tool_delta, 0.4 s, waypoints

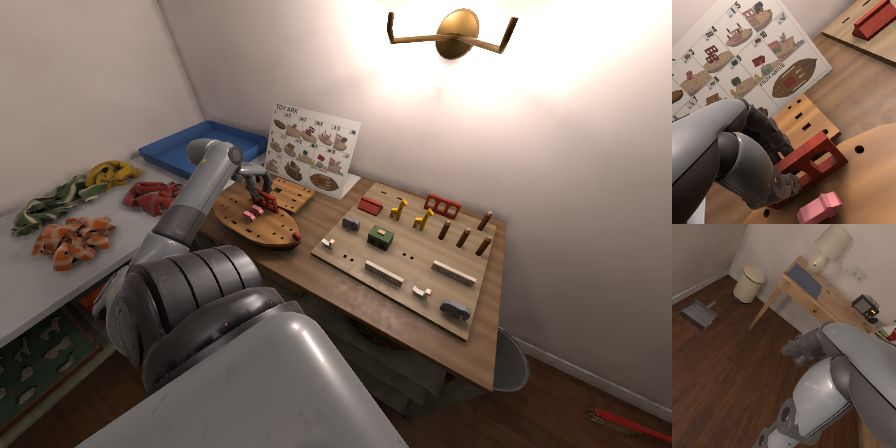R 562 272 -192, 0 100 0, 86 0 -50, 96, tips 17 -13 122, 29 106 123, 6 107 125, -18 107 121. L -250 486 616, 1 100 3, -56 3 -83, 17, tips 16 -31 124, 25 -64 125, 6 -64 125, -13 -42 59. Base. Head 52 46. Camera 613, 0 72 70, 100 0 0

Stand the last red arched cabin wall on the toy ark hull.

R500500500t500500500 L502496475500500500504t500504500i500498500m500498500r500501507 B500500500
